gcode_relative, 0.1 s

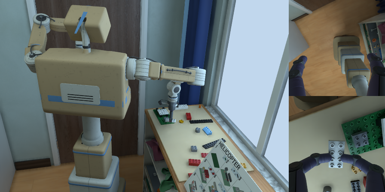R 265 -441 927, 0 0 -100, 100 1 0, 17, tips 0 -18 130, 0 15 131. L 374 166 1181, 0 0 -100, 0 -100 0, 126, tips 0 75 146, 0 -74 147. Base. Camera -1191 -436 1857, 88 10 -46, 13 -99 3

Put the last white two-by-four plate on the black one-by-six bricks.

T1 G91 G1 X23.5 Y11.0 Z1.1 A-0.3 B0.0 C3.1 S2.0
